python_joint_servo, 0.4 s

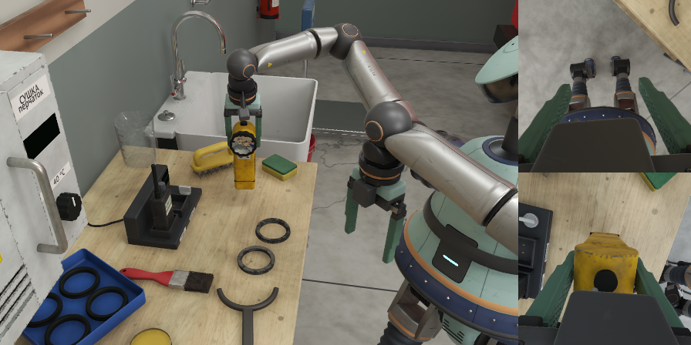R joints 21 122 -20 101 -69 94 -55, 275 -543 213, -10 -15 -98, -80 60 0, 60. L joints 120 3 -81 83 -61 103 -95, 345 -47 282, 0 0 -100, 0 -100 0, 80. Torso joints 363. Camera 868 371 868, -47 -67 -57, -82 57 0
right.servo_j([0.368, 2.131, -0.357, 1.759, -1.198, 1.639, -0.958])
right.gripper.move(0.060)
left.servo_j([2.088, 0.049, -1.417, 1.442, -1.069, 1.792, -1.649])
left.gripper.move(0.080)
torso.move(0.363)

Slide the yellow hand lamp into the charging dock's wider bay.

right.servo_j([0.293, 2.068, -0.251, 1.692, -1.264, 1.639, -1.244])
right.gripper.move(0.049)
left.servo_j([2.088, 0.051, -1.416, 1.445, -1.068, 1.791, -1.648])
